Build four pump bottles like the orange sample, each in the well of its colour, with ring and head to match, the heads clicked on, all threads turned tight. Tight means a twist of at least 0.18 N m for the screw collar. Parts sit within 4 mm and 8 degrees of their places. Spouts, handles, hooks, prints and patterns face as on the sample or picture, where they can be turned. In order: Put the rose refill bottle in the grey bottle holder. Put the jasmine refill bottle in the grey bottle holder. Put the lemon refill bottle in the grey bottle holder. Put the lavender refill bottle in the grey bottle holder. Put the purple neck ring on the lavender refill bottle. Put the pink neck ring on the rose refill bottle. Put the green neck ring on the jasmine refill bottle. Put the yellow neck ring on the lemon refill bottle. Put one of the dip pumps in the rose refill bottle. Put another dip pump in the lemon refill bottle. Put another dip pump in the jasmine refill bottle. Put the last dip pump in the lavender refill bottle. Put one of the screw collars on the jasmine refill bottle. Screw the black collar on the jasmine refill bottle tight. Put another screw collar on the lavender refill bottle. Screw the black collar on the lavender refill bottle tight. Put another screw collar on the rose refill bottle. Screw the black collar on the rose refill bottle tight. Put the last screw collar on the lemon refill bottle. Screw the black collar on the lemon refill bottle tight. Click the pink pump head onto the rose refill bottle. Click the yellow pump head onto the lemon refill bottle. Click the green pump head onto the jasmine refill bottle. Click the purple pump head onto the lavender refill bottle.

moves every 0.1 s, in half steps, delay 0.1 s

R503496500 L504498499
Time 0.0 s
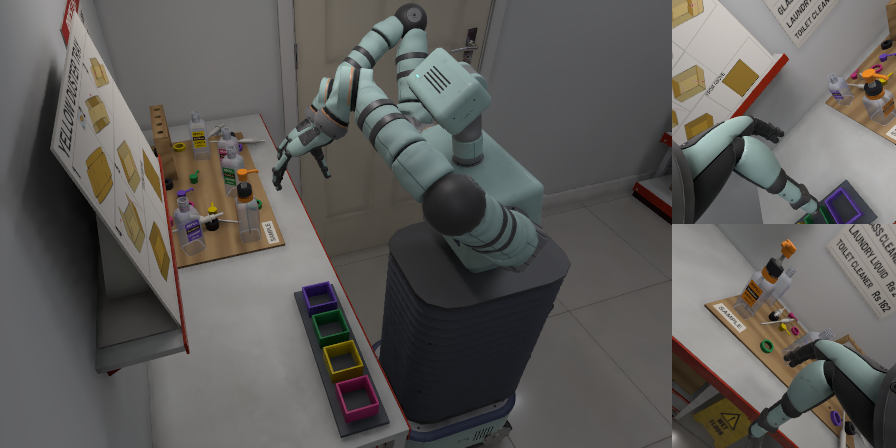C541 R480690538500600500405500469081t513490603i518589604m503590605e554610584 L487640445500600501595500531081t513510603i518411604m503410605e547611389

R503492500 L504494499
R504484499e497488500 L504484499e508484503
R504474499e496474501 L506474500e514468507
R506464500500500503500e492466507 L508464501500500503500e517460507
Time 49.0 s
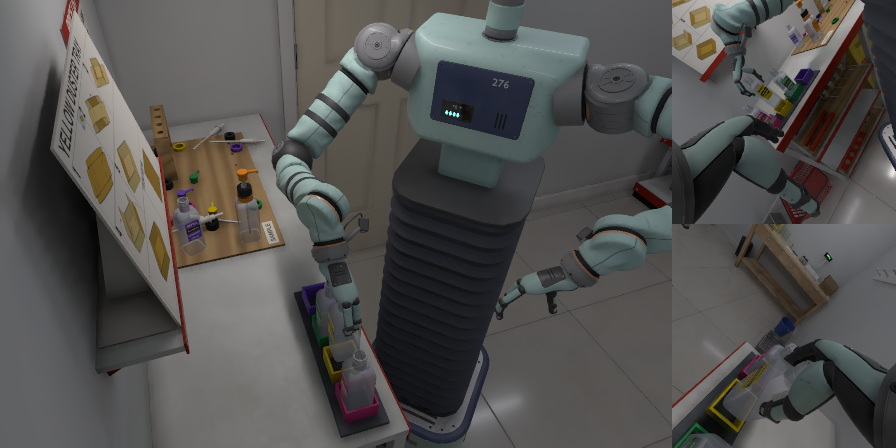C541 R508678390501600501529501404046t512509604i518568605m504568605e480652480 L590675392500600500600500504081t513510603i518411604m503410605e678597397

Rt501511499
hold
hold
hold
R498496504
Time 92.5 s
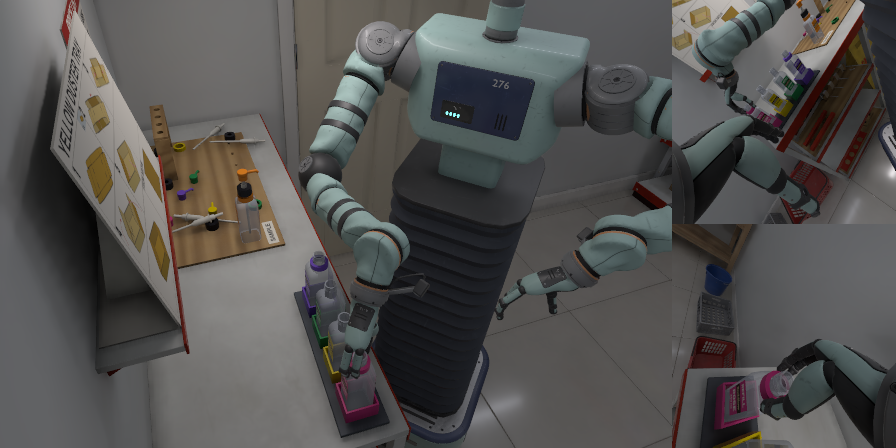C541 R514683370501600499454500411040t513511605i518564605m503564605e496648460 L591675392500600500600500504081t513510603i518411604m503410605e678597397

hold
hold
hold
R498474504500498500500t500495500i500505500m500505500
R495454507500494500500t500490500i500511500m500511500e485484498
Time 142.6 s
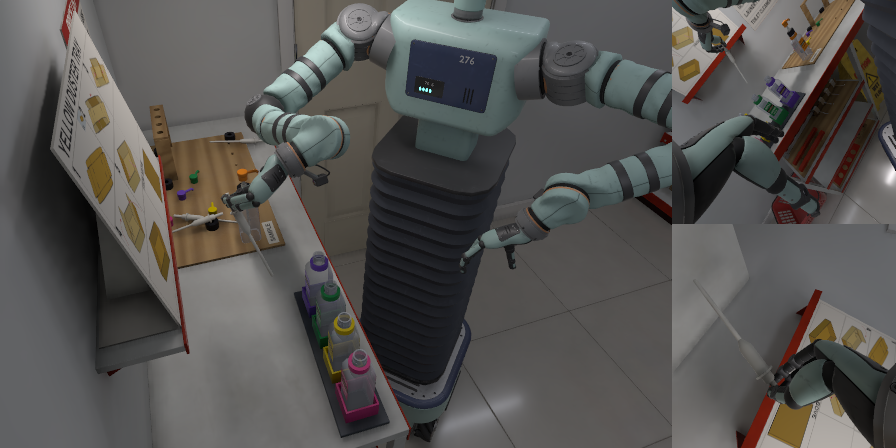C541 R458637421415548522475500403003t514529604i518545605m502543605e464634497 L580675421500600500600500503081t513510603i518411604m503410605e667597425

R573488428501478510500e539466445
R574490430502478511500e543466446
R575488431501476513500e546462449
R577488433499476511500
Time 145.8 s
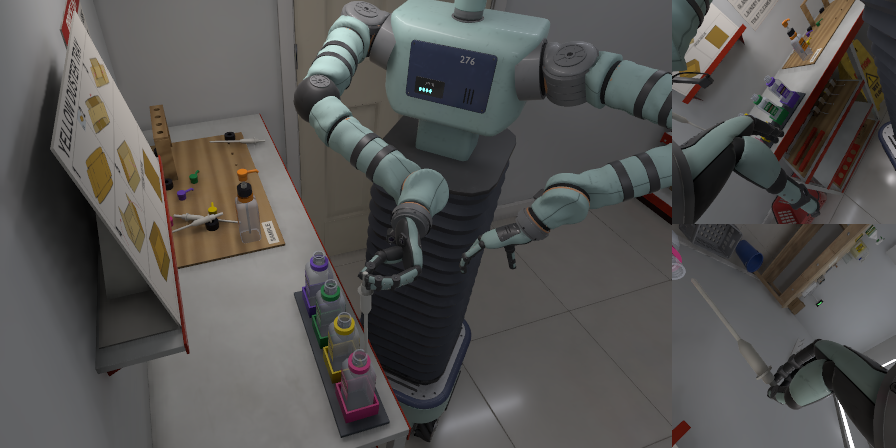C541 R516632371416502446554511416003t513528604i518545605m503543605e494610469 L580675421500600500600500503081t513510603i518411604m503410605e667597425

hold
hold
R498498504
R498508504494500500500
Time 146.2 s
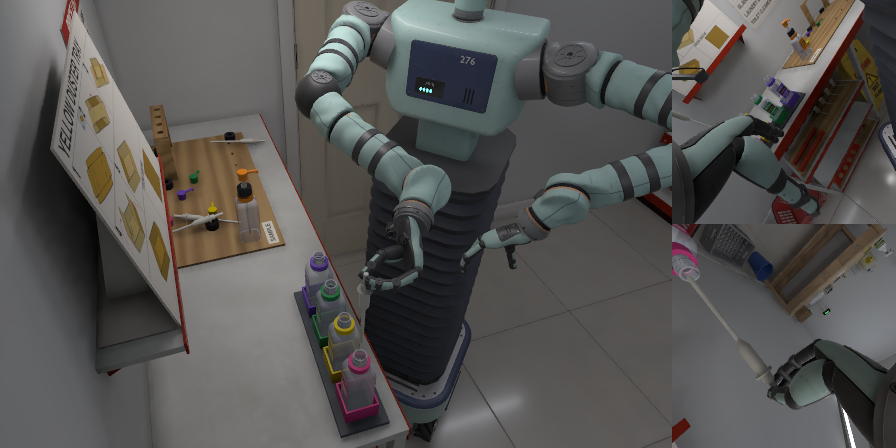C541 R516632371416503446553518417003t513528604i518545605m504543605e495608469 L580675421500600500600500503081t513510603i518411604m503410605e667597425

R501518504492500499500
R501522504
R501522504
R498522504e510508499
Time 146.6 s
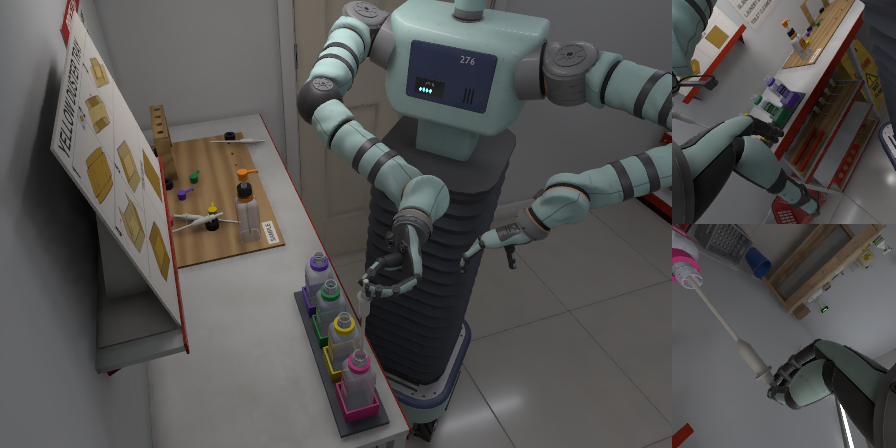C541 R516637371416501446553515417003t512528604i517545605m504543605e495611469 L580675421500600500600500503081t513510603i518411604m503410605e667597425

R498526504t501513496i500495498m500494497
R498526504
R498528501
R497518500t505515496i500491497m499497499
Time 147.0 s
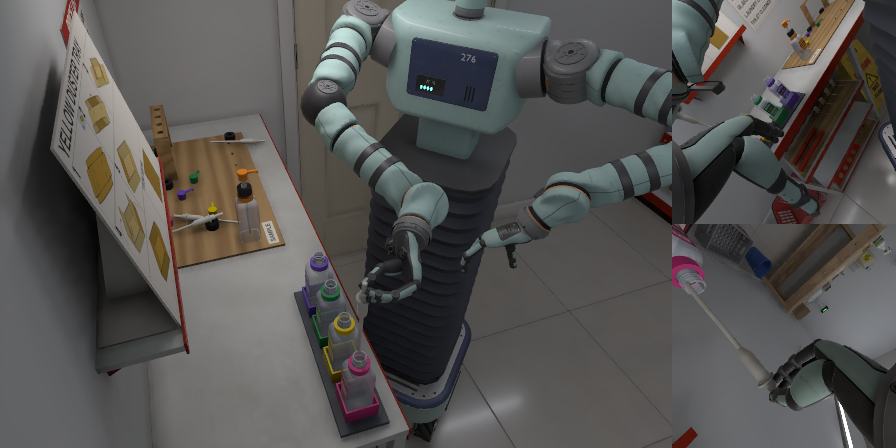C541 R516641371416501446553515417000t510532603i517543604m504540604e497613469 L580675421500600500600500503081t513510603i518411604m503410605e667596425

Rt502507498i500497499
Rt502508497i499496498m500498499
hold
Rt502508497i499495498
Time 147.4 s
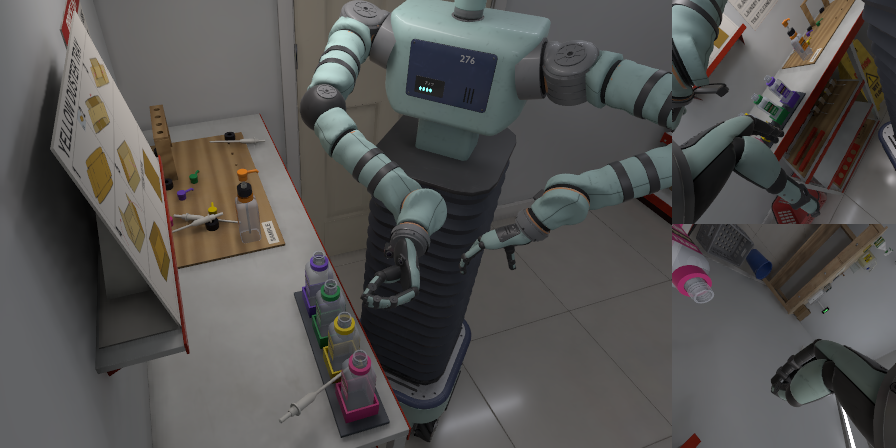C541 R516643371416502446553515417000t512535603i517541604m504540604e497614469 L580675420500600500600500503081t513510603i518411604m503410605e667596425

Rm500497499
hold
Rt501502500i500499500m500499500
Rt501499500i500501500m500501500
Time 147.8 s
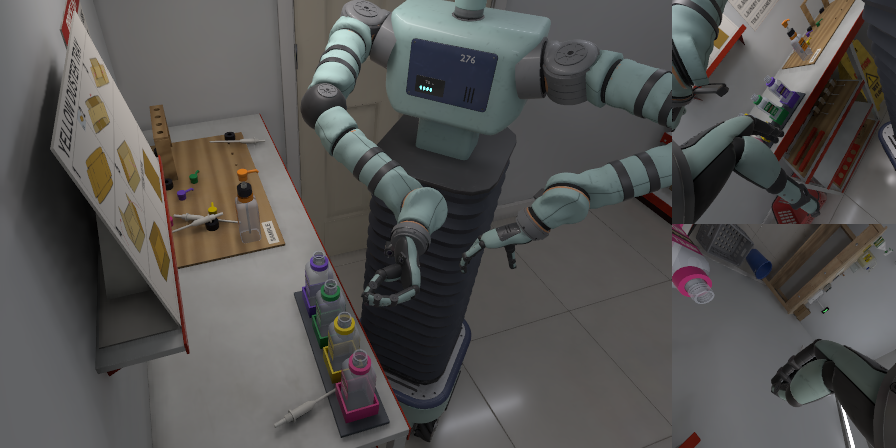C541 R516643371416501446553515417000t512535603i517542604m504540605e497614469 L580675421500600500600500503081t513510603i518411604m503410605e667596425

Rt501500500i501500500m500501500
Ri500499500m500500499
Rm500499500
R498490504502500499500t501499500i500501500m500501500
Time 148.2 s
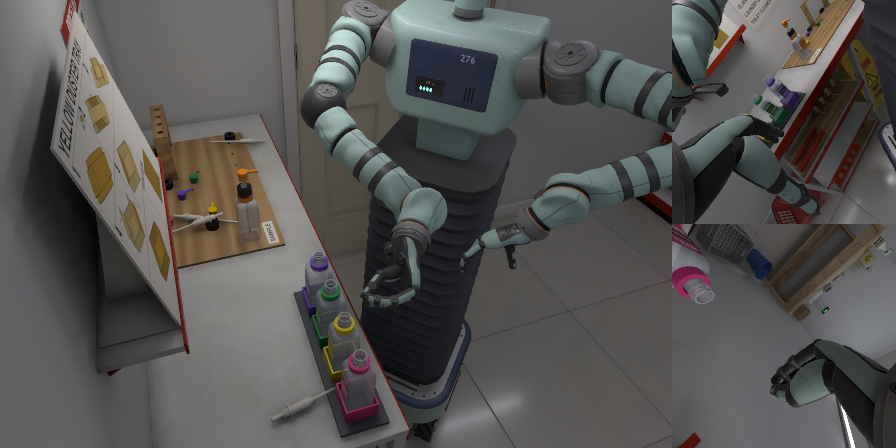C541 R516643371416501446553515417000t512533603i518542605m504541604e497614469 L580675421500600500600500503081t513510603i518411604m503410605e667596425

R498476504503500495500t501490501i500511501m500512502
R497468505504500489500t500479502i501520502m500523502
R492474509507502483500t500476501i500526501m500524501
R485482516511502479500m500517499
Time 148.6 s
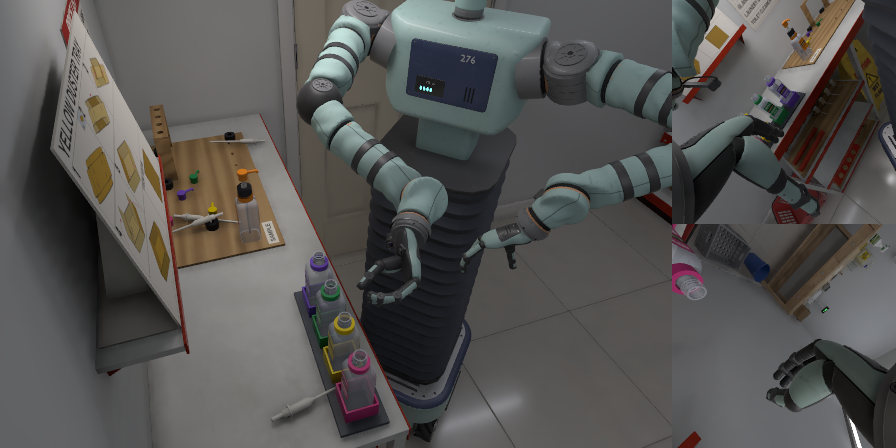C541 R515638371416508446554514417021t513522605i518555606m504555606e495612469 L580675420500600500600500503081t513510603i518411604m503410605e667596425

R477486523513502475500i500512499m500512499
R467490532515502471500
R456498544516502467500e439486524
R446506550516504467500
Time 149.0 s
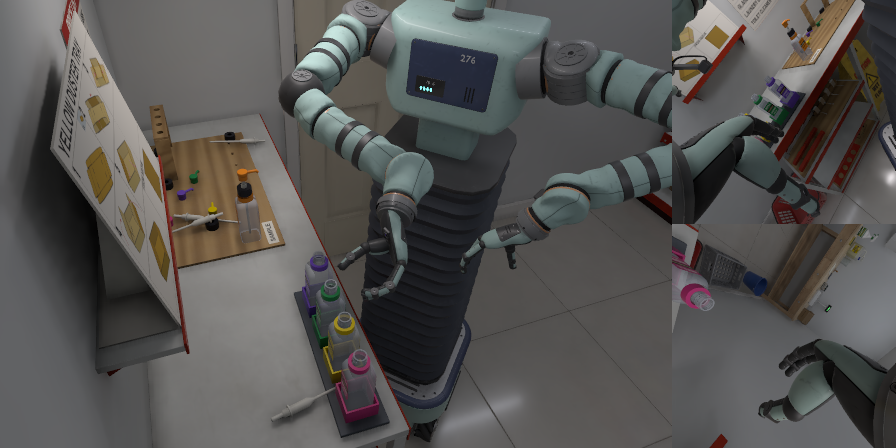C541 R510637377419531450556512418050t512508605i518571606m503570606e486609472 L580675421500600500600500503081t513510603i518411604m503410605e667596425

R438514557516504467500
R432520562516504467500
R428530566516504467500
R426538567516504467500
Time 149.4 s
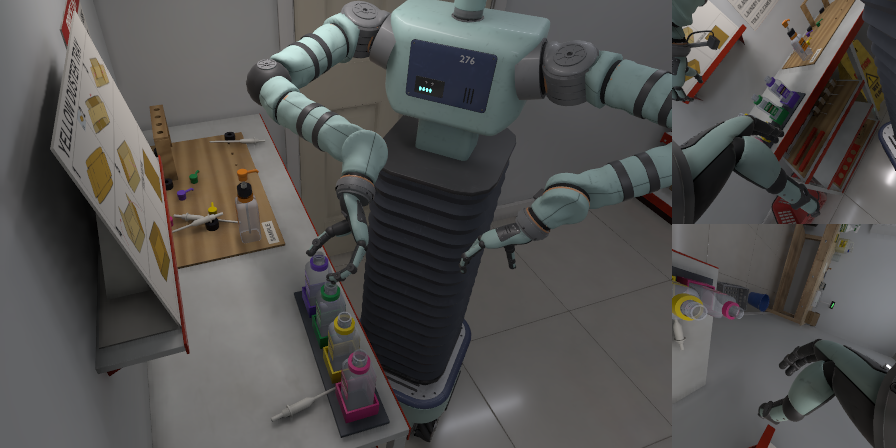C541 R496642390429556457556508418051t512508605i518571606m503571606e470608482 L580675421500600500600500503081t513510603i518411604m503410605e667597425

R425542569518504469500e437498568
R425546566518506469500
R426550565516506470500
R429556565516504470500
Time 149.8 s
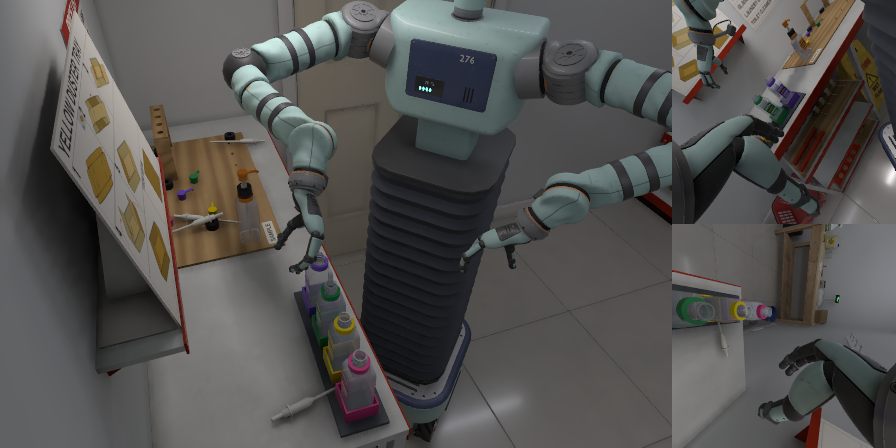C541 R481653404444576467555504417051t512508605i518571605m504571606e455609498 L580675421500600500600500503081t513510603i518411604m503410605e667596425

R431558563516504470500
R432562559516506470500
R437568555518506469500
R443572550518504469500
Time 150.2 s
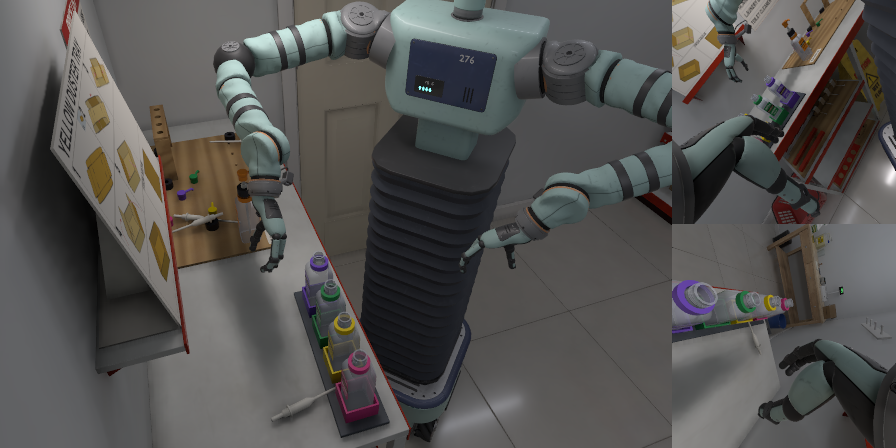C541 R466668418463590479553502415051t512508605i518571605m504571606e448611513 L580675421500600500600500503081t513510603i518411604m503410605e667596425

R447576543518504469500
R456580538518506469500
R467582529516506470500
R477574520515504471500
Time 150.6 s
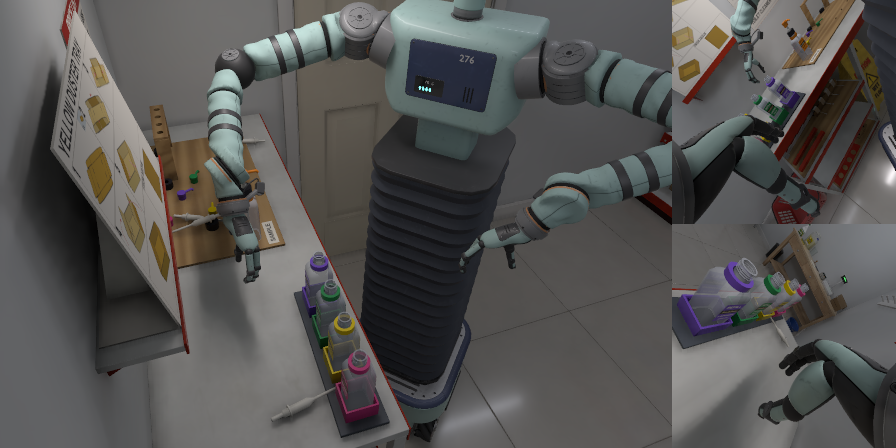C541 R456686428486599493550501413051t512508605i518571605m503571606e447617519 L580675421500600500600500503081t513510603i518411604m503410605e667596425

R488556511513504478500
R497534505508502488500
R501514504
hold
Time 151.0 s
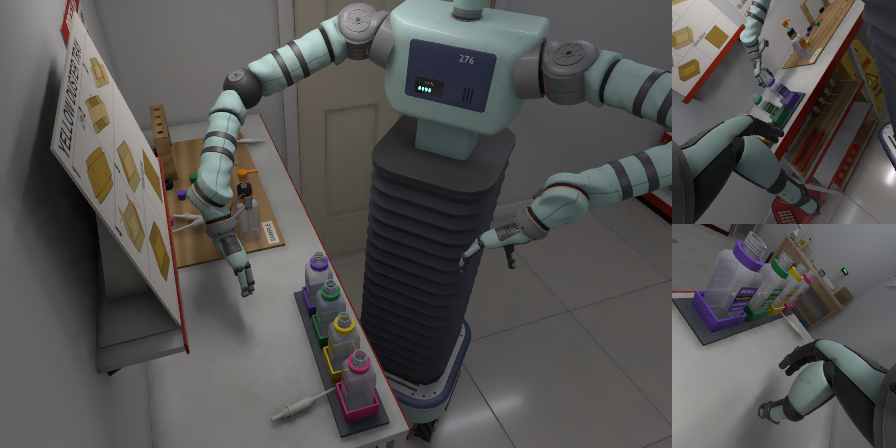C541 R454698430500600501548501412051t512508605i518571605m503571606e450627516 L580675421500600500600500503081t513510603i518411604m503410605e667596425

hold
R501496502
hold
hold
R504496499
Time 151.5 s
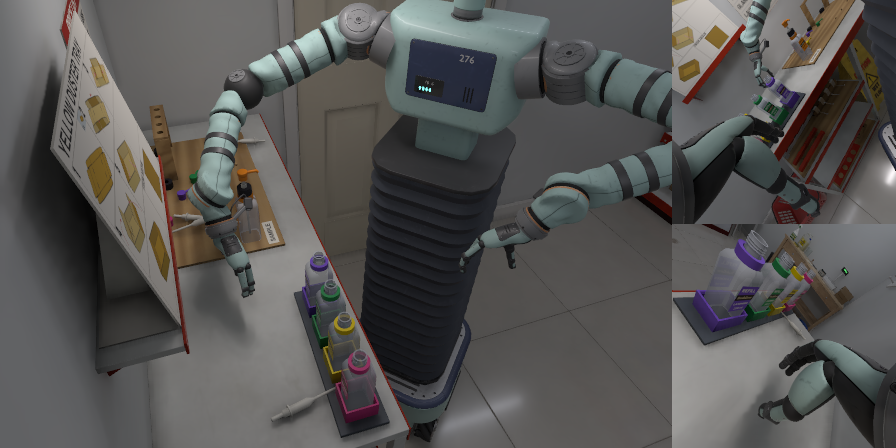C541 R454698430500600500548501412051t512508605i518571605m504571606e451627516 L580675421500600500600500503081t513510603i518411604m503410605e667596425

R504496499499500498500
hold
hold
B502502500
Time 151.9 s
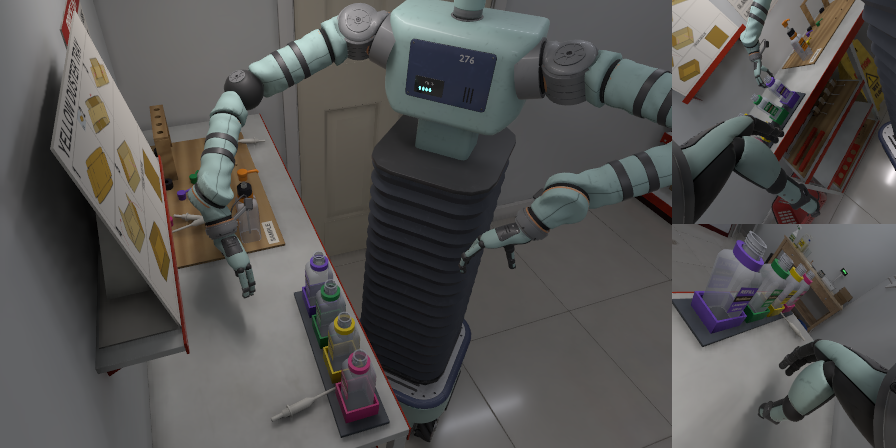C541 R454698429500600500548500412051t512508605i518571605m504571606e451628516 L580675421500600500600500503081t513510603i518411604m503410605e667596425

B507507500
B514516500
B522525500
B530532500
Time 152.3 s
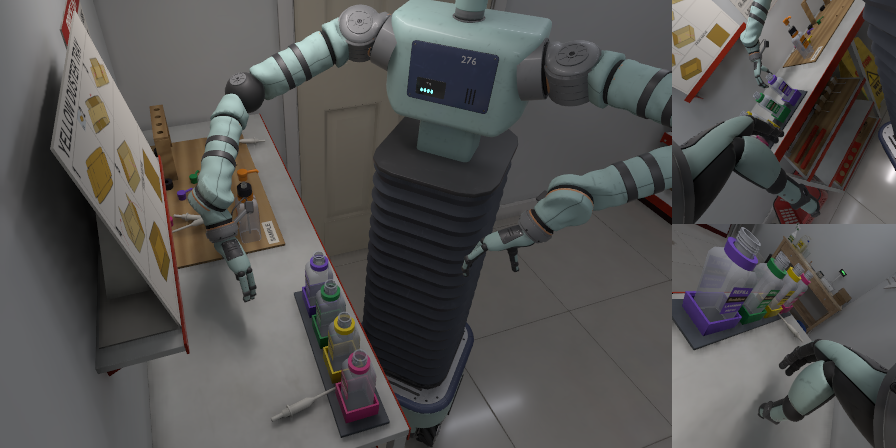C541 R456697425501600499548499412051t512508605i518571605m503571606e453628511 L581674416500600499600500503081t513510603i518411604m503410605e669597420

B536538500
B539543500
B541546500
B543546500
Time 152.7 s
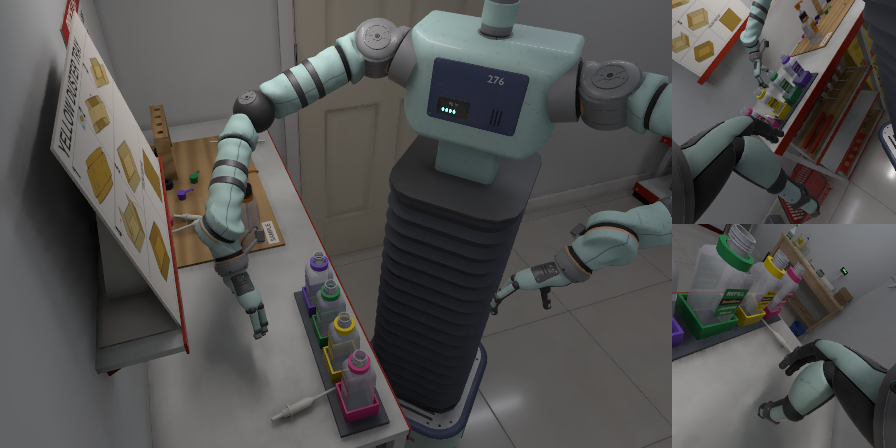C541 R464698400500600500548500412051t512508605i518571605m504571606e460628490 L590675391500600500600500503081t513510603i518411604m503410605e676596399

B541545501
B538542501
B535538500
R500496506500500500500 B530532500
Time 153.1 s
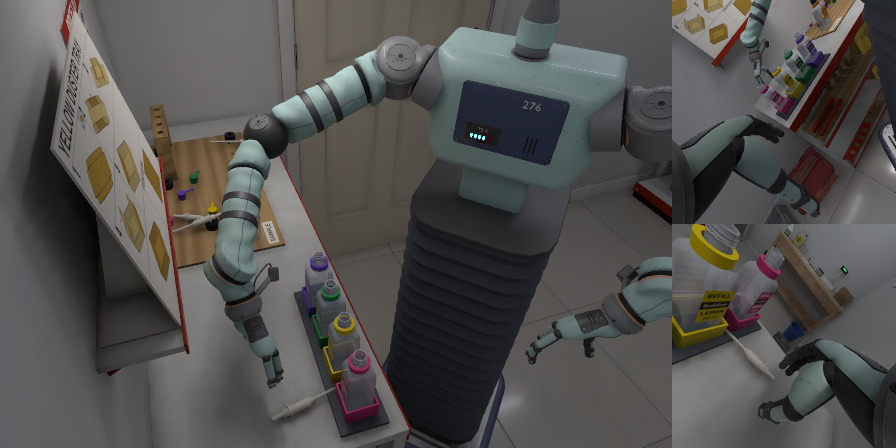C541 R474698375500600500548500412051t512508605i518571605m503571606e469628465 L599675366500600500600500503081t513510603i518411604m503410605e685596374

B522524500
B514516500
B507507500
hold
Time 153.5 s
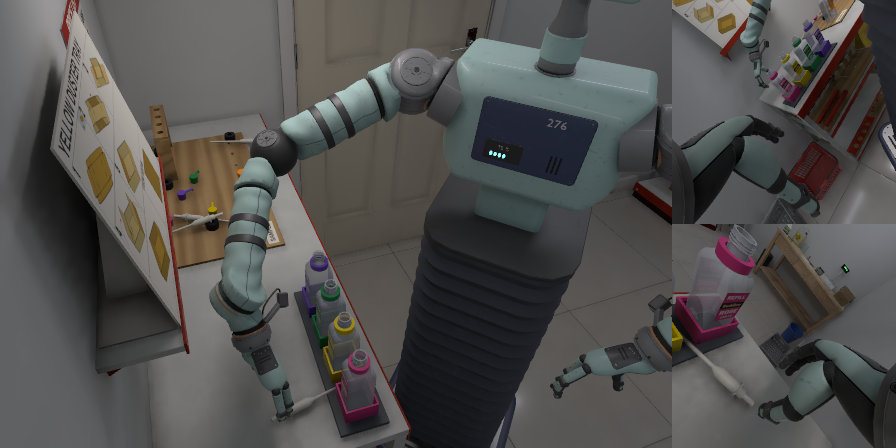C541 R478698362500600501548501412051t512508605i518571605m503571606e474627450 L604675353500600500600500504081t513510603i518411604m503410605e690596359

hold
R498498504
hold
hold
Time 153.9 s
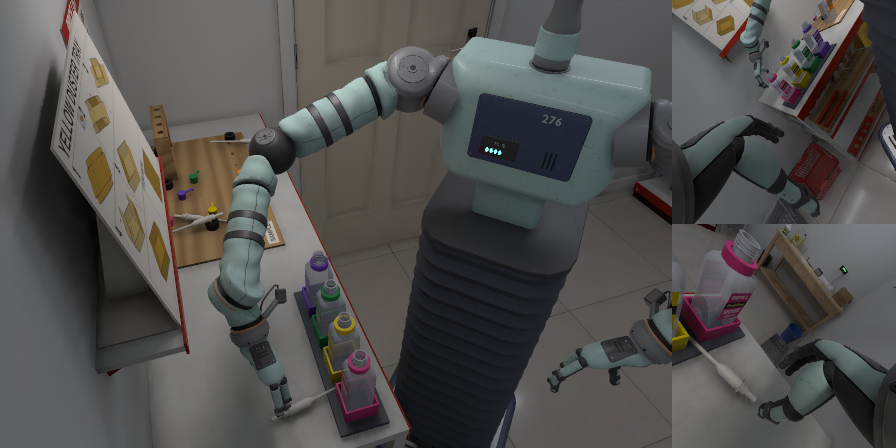C541 R477698364500600500548500412051t512508605i518571605m504571606e474627450 L603675356500600500600500503081t513510603i518411604m503410605e690596359

hold
hold
hold
hold
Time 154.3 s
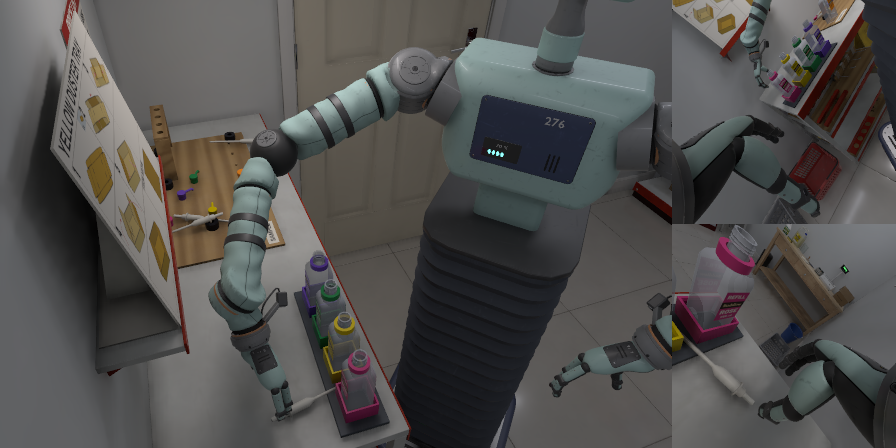C541 R478698363500600500548500412051t512508605i518571605m503571606e474628449 L603675354500600500600500503081t513510603i518411604m503410605e690596359

R501484504498500501500
R501476502498500504500
R501492502495500510500
R501516504491500514500
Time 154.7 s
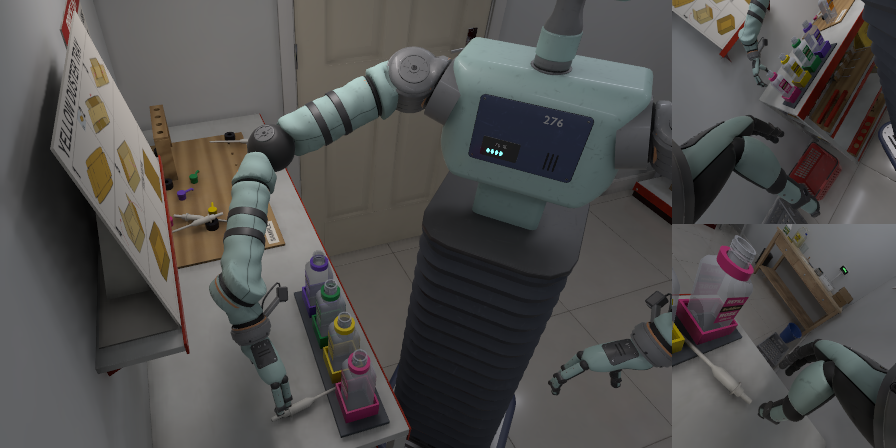C541 R477695363498600499548500412051t512508605i518571605m503571606e473626450 L603675355500600500600500504081t513510603i518411604m503410605e690596359

R501528507490500516500
R501528507492500515500
R501516504494500508500
hold
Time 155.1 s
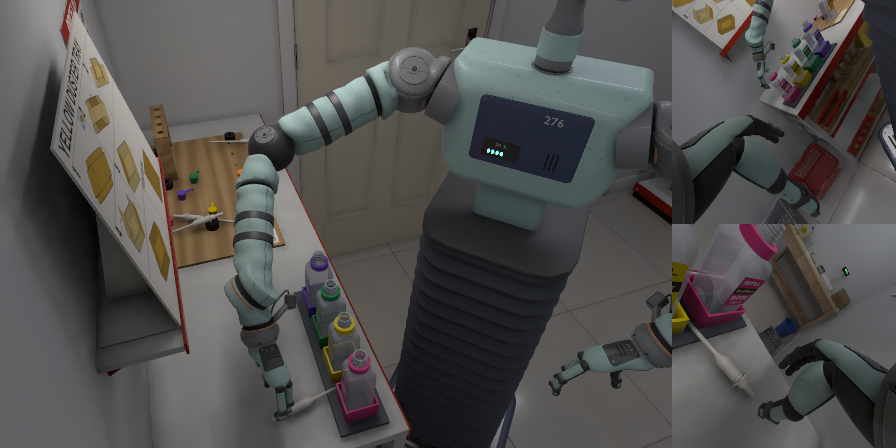C541 R477701364487599493548500412051t512508605i518571605m503571606e473627452 L603675355500600500600500503081t513510603i518411604m503410605e690596359

hold
hold
R501516502t500506500i500496500m500495500
R503538500500498500500
R503550500t500506500i500495500m500495500
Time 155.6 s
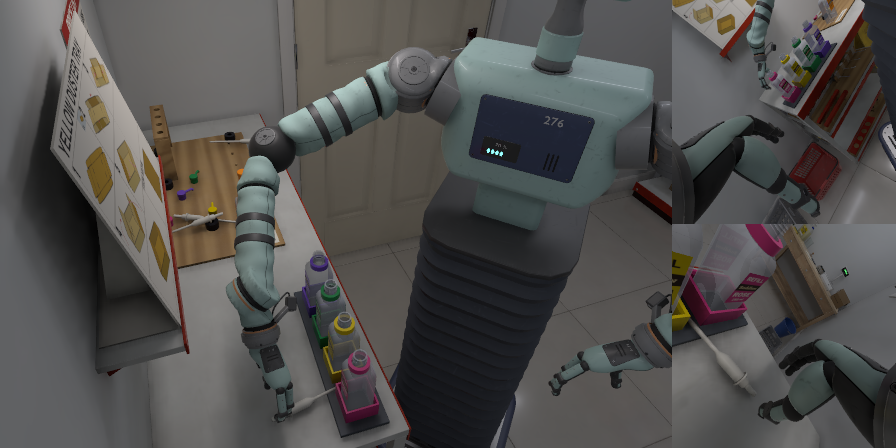C541 R477703364487599492548500412050t512508605i518571605m504571606e473629452 L603675354500600500600500504081t513510603i518411604m503410605e690596359

R503554500501498502500t500505500i500495500m500494500
R503544500t500504500i500495500m500494500
R501532502t500504500i500495500m500494500
R501516502498500501500t500504500i500494500m500494500
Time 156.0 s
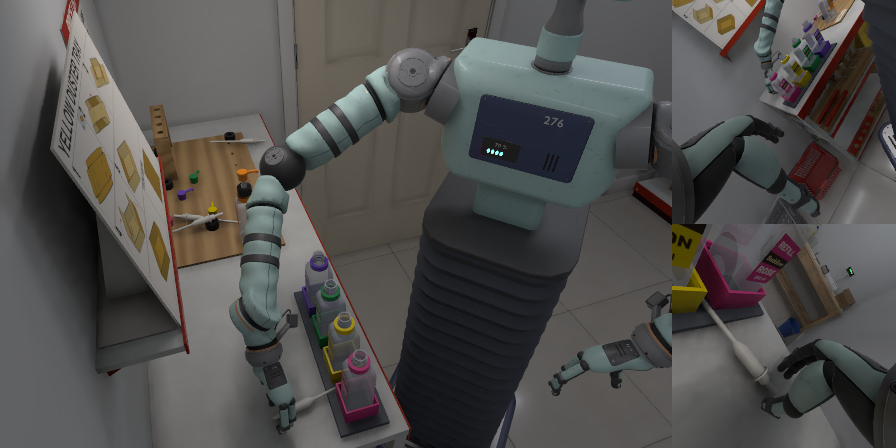C541 R477715363486599493549500413036t513515605i518565606m504563606e478637449 L603675354500600500600500504081t513510603i518411604m503410605e690596359

Rt500504500i500494500m500494500
Rt500504500i500494500m500494500
R500496503t500504500i500494500m500494500
Rt500505500i500494500m500494500
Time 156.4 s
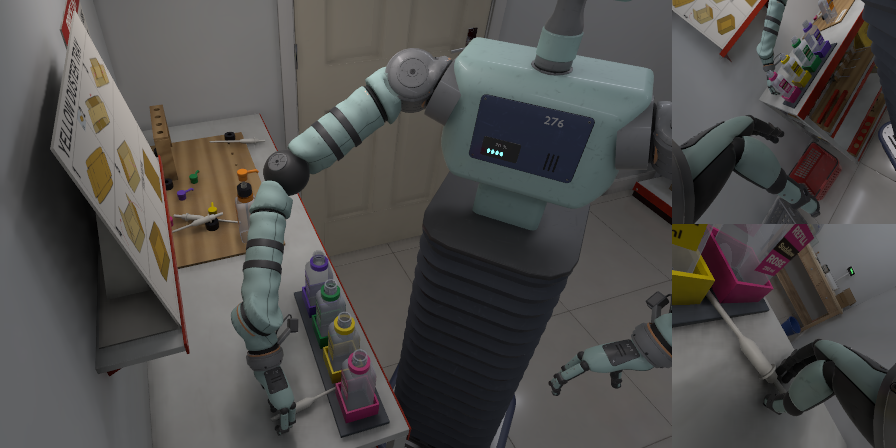C541 R477717363486599492549500413025t513519605i518558606m504556606e479639449 L603675355500600500600500504081t513510603i518411604m503410605e690596359

Rt500505500i500494500m500494500
Rt500505500i500494500m500494500
Rt500505500i500494500m500494500
Rt500505500i500494500m500494500
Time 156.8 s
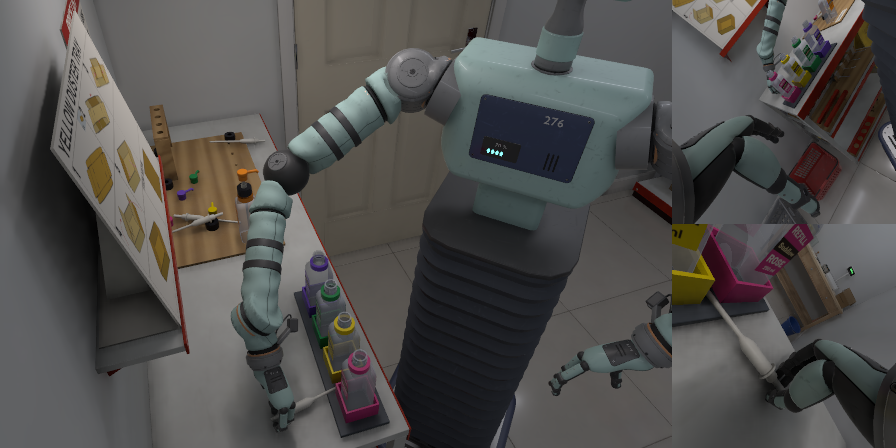C541 R477717363486599492549500413013t513524605i518551606m504549606e479639449 L603675354500600500600500504081t513510603i518411604m503410605e690596359

Rt500505500i500493500m500494500
Rt500506499i500494499m500496499
Rt500505498i499497498m500498498
Rt501509496i499495497m500497497
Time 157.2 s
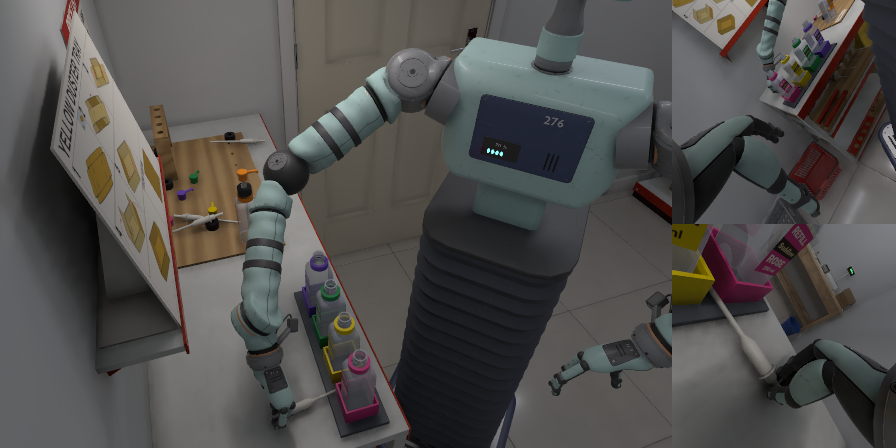C541 R477717363486599492549500413004t513528605i518545606m503544606e479639449 L603675355500600500600500504081t513510603i518411604m503410605e690596359

Rt501513495i499494496m500496497
Rt501512496i500494497
hold
hold
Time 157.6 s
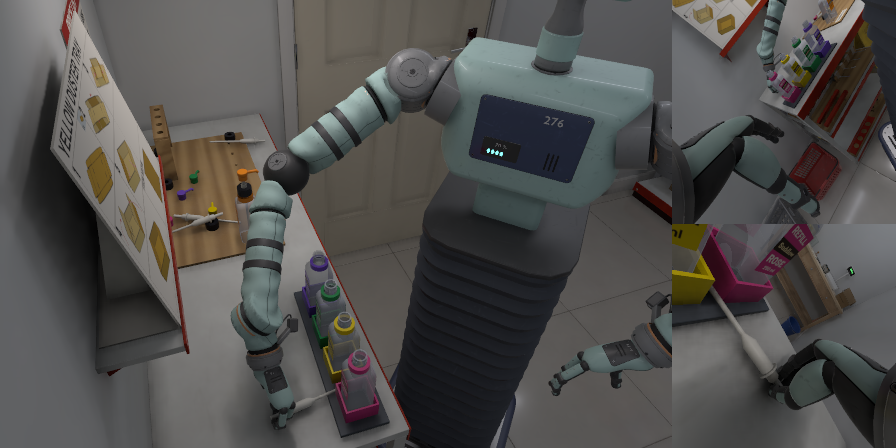C541 R477717363486599492549500413001t513530604i518543604m503544605e479639449 L603675355500600500600500504081t513510603i518411604m503410605e690596359

R501496502t500505498i499497499m500498499
R501494502t500499500i499500500m500499500
Ri500501500m500501500
Rt500499500i500502500m500502500
Rt500498500i500502500m500503500
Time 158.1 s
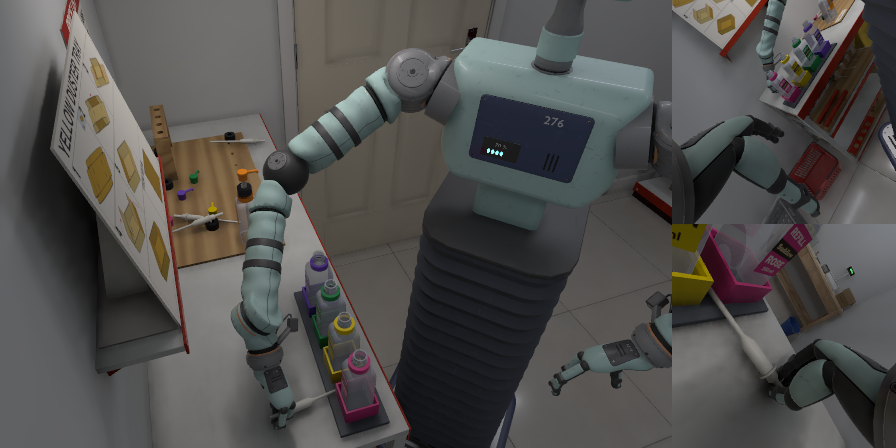C541 R477717363486599492549500413004t513528604i518544605m503544605e479639449 L603675355500600500600500504081t513510603i518411604m503410605e690596359

Rt500497500i500503500m500503500
hold
Rt500499500i500504500m500505500
Rt500501500i500504500m500505500
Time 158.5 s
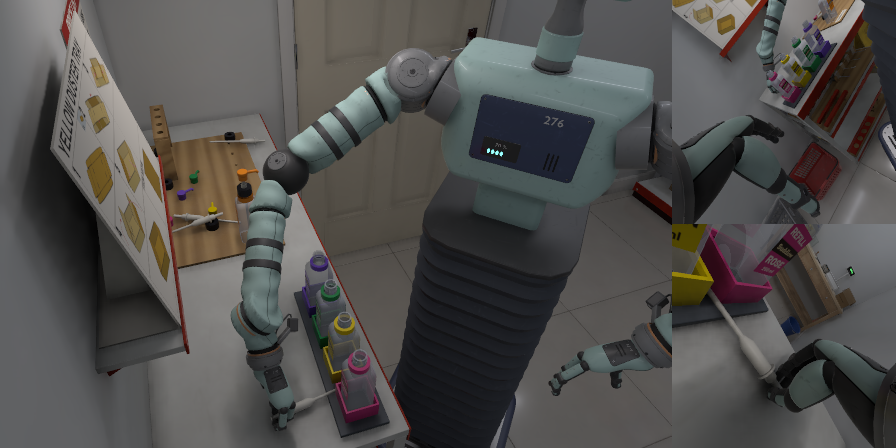C541 R477717363486599492549500413009t513526604i518547604m503548605e479639449 L603675355500600500600500504081t513510603i518411604m503410605e690596359

Rt500503501i500499501m500496500
Rt500504501m500495500
Rt500504500
Rt500506500i500494500m501495500
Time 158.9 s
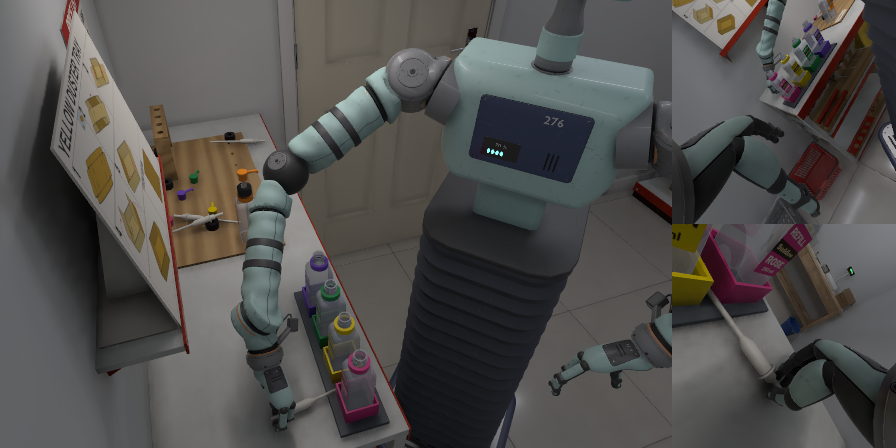C541 R477717363486599492549500413008t513528605i518549606m503547605e479639449 L603675355500600500600500504081t513510603i518411604m503410605e690596359

Rt500501500i500494500m501499500
Rt500504499i500497499
Rt501509497i499496497m500498498
Rt501515495i499494496m500496497
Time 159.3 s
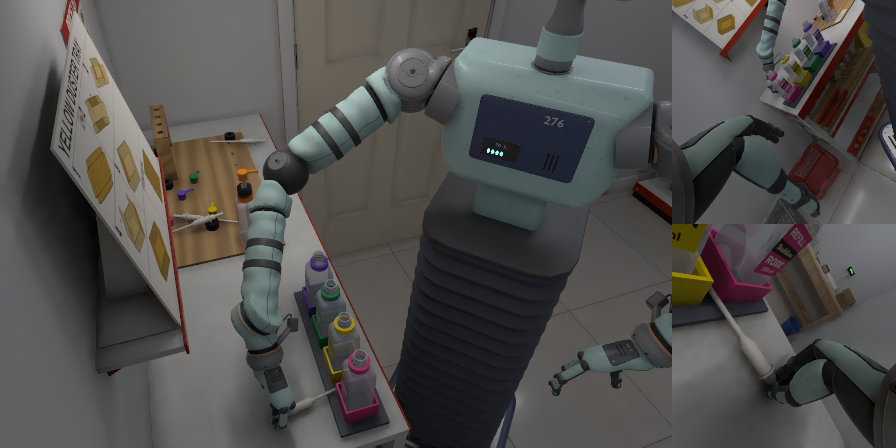C541 R477717363486599492549500413005t513528605i518546607m504546606e479639449 L603675355500600500600500504081t513510603i518411604m503410605e690596359

Ri499494496
Rt501514495i500492497m500494498
hold
hold
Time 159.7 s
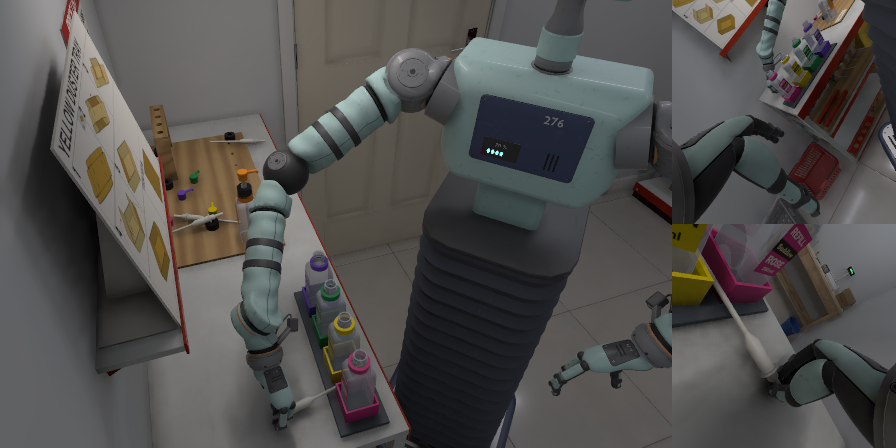C541 R477717363486599492549500413002t513531604i518545605m503546605e479639449 L603675355500600500600500504081t513510603i518411604m503410605e690596359

hold
hold
R488486495
R475472487
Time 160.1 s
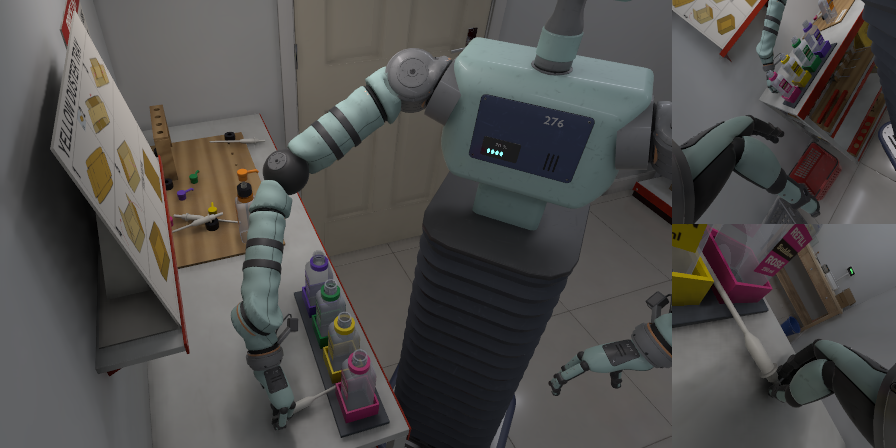C541 R477717363486599492549500413002t513531604i519545606m503546606e479639449 L603675355500600500600500504081t513510603i518411604m503410605e690596359

R462454480
R455436476
R466426482e487460485
R481420490497500503500e476452500
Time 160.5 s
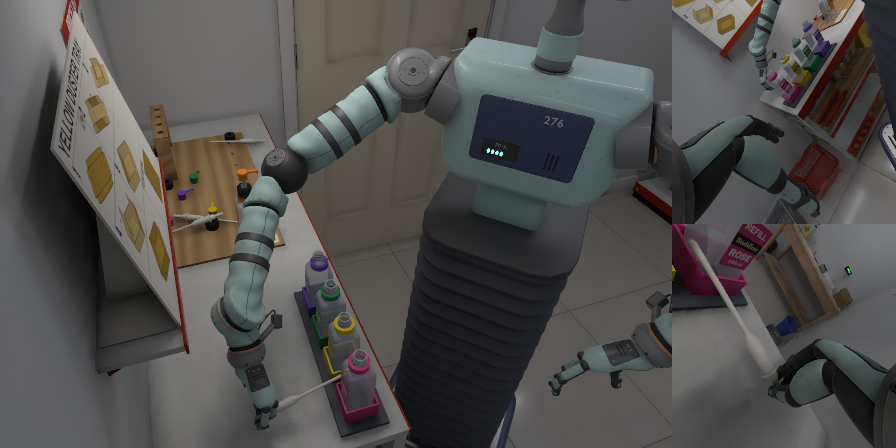C541 R469708359486599492549500413002t513531604i519545606m503546606e479635446 L603675354500600500600500504081t513510603i518411604m503410605e690596359

R495408497492502512500
R507398505489504523500
R519394510485504529500
R529398512482502529500
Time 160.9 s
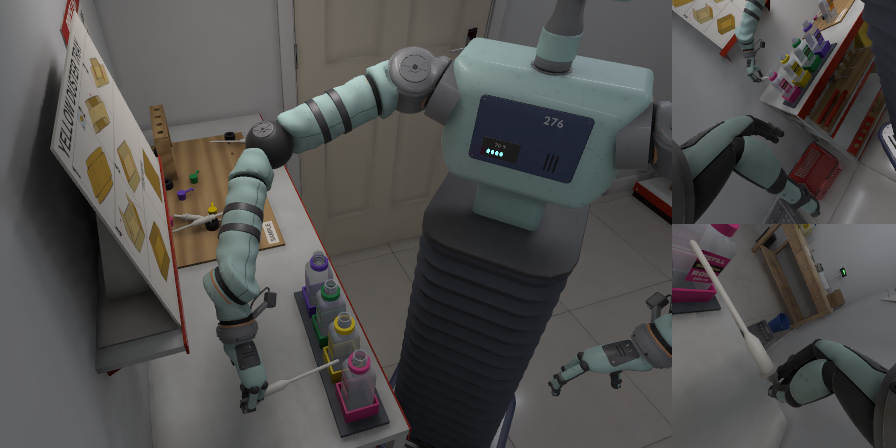C541 R467688357476596488548501412002t513531604i519545606m503546606e471621451 L603675354500600500600500503081t513510603i518411604m503410605e690596359

R535402512484502527500
R537404512485504529500
R543406513484504530500
R547410515482504531500
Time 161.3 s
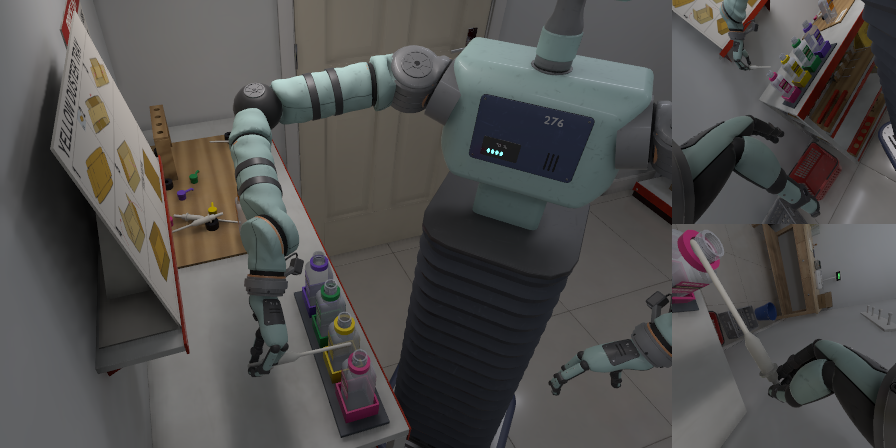C541 R473666359454586477546501411002t513531604i519545606m503546606e467608458 L603675355500600500600500504081t513510603i518411604m503410605e690596359

R551416516482504531500
R554422516484504530500
R554428516485504532500
R555434518485504532500
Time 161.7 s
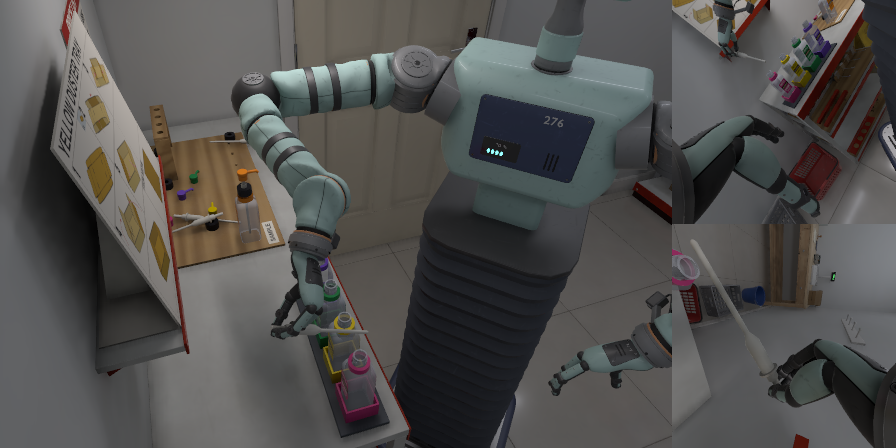C541 R484647362435569468543499410002t513531604i519545606m503546606e466605460 L603675355500600500600500504081t513510603i518411604m503410605e690596359

R558442518485504532500
R557448517486506533500
R553456518486506533500
R551462516486504533500
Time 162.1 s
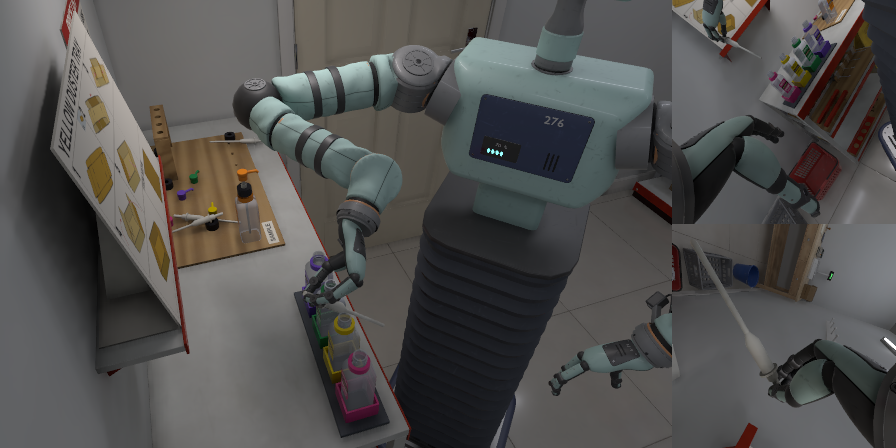C541 R496633365419547464540500408002t513531604i519545606m503546606e468606452 L603675355500600500600500504081t513510603i518411604m503410605e690596359

R549472516486504533500
R546480516486504533500
R542490514486504533500
R536496514488506532500
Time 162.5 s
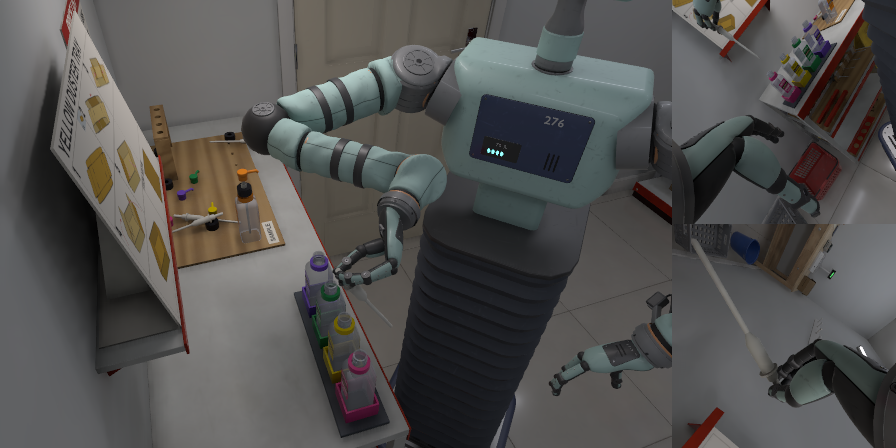C541 R507626368410521463538500408002t513531604i519545606m503546606e473612441 L603675354500600500600500503081t513510603i518411604m503410605e690596359

R529504512488504529500
R521512508490504528500
R515518508490504528500e518520481
R511524506490502525500t502513496m501493497
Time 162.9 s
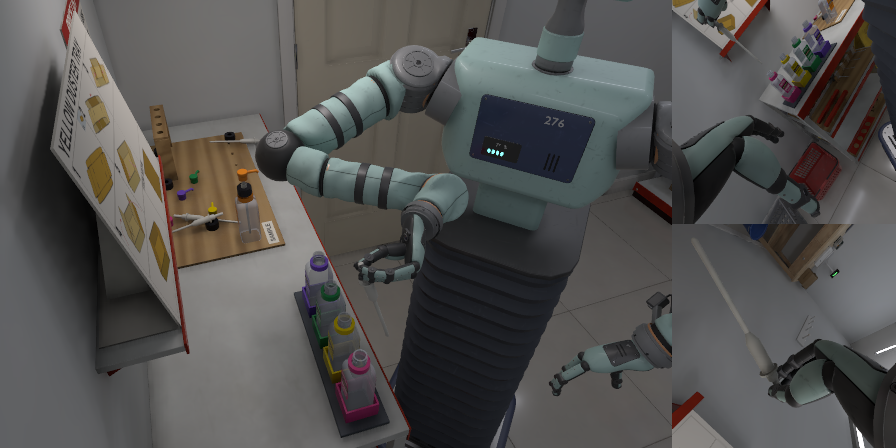C541 R514626370406497465535500406002t513531604i519545606m503546606e479621434 L603675354500600500600500504081t513510603i518411604m503410605e690596359

R507524505492502521500
R503520503493502517500
R501512504498502510500
R500502503500500503500
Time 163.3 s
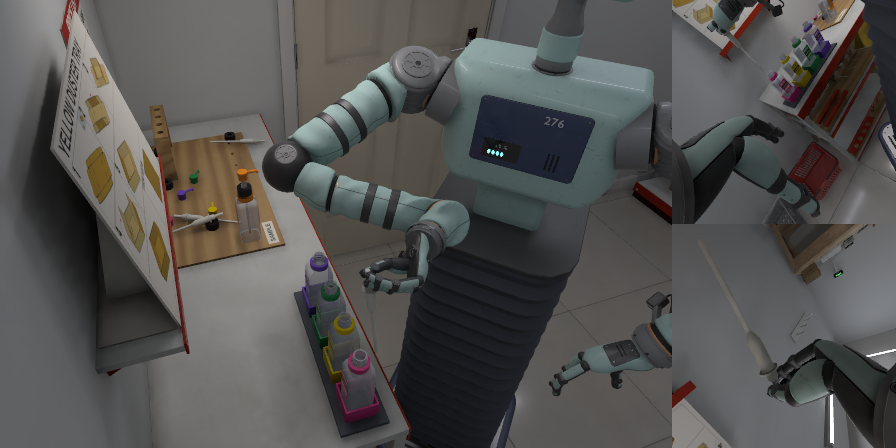C541 R515631370408479467533500406002t514530605i519545606m504545606e482624432 L603675354500600500600500504081t513510603i518411604m503410605e690597359

hold
hold
hold
hold
R498498504
